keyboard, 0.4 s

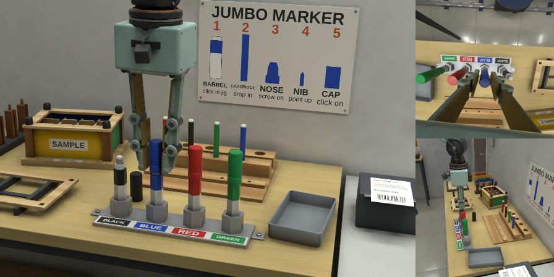R -84 377 967, 0 100 0, -94 0 34, 33. Camera 508, 1 33 94, 100 -2 0

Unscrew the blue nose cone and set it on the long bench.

> e1 x33
